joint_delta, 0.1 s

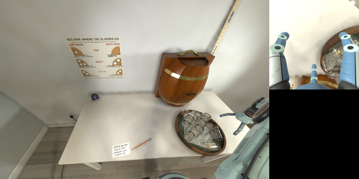R joints 58 60 59 7 54 -150, 349 -578 108, 5 -6 -100, 2 100 -6, 142, tips 0 -82 147, 71 41 147, -71 41 147. Torso joints 306. Base. Head -3 43. Camera 53 206 784, 73 -4 -68, -5 -100 0

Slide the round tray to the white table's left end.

R493540484500482495500t500500500i500500500m500500500 B500500500
